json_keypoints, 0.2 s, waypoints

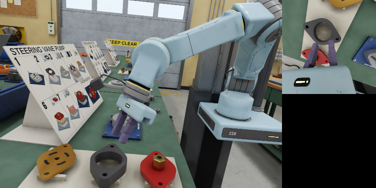R 502 -513 98, 22 -35 -91, -85 -53 -1, 29. Camera 906 -478 312, -96 3 -28, 0 100 9
{"arm": {"points": [475.3, -471.6, 207.5, 522.6, -500.3, 98.3, 481.4, -525.9, 97.9]}}

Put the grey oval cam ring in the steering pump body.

{"arm": {"points": [485.9, -475.0, 190.8, 532.3, -506.7, 82.1, 490.1, -530.8, 82.0]}}
